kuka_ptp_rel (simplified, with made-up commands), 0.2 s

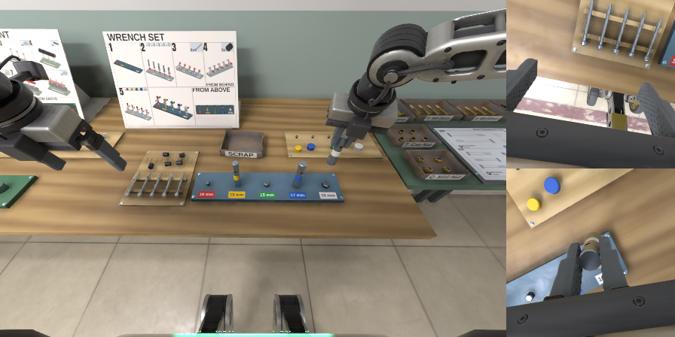R joints 121 46 -125 114 -90 68 -99, 454 -213 131, 26 -7 -96, -28 -96 0, 20. L joints 135 80 -124 130 -86 87 -133, 349 314 168, 17 0 -99, -1 -100 0, 110. Torso joints 360. Base. Head 0 50. Camera 117 0 429, 64 0 -77, 0 -100 0

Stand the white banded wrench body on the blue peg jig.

R: PTP_REL {A1 1.10, A2 0.62, A3 -1.07, A4 7.63, A5 -2.51, A6 -0.16, A7 7.18}
R: GRIP(0.0)
L: PTP_REL {A1 -0.16, A2 0.03, A3 -0.12, A4 0.01, A5 -0.19, A6 -0.18, A7 -0.01}
SET_torso({t1 1.2})
